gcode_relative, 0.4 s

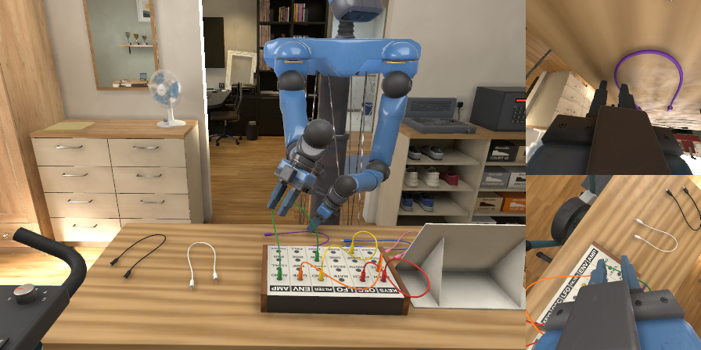R 702 -288 1071, 19 -47 -86, -70 -68 21, 28. L 357 -136 824, -23 -45 -86, 89 -46 0, 24. Base. Camera 1521 -324 1469, -94 0 -35, -1 100 1

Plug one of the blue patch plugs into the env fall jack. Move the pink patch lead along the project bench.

T1 G91 G1 X-11.9 Y37.5 Z-6.1 A-2.9 B3.4 C10.7 S28.4
T2 G91 G1 X9.6 Y49.4 Z45.9 A0.7 B-4.0 C-0.6 S23.8
